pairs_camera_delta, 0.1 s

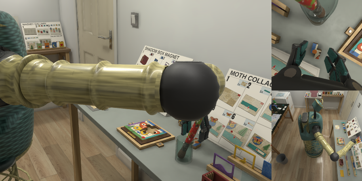R 223 161 1067, -1 95 32, -71 -24 67, 65. Camera 1355, 1 -95 -33

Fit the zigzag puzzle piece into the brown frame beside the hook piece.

position x=+0 y=+0 z=+0 rotation rx=+0.0 ry=-0.1 rz=+0.0
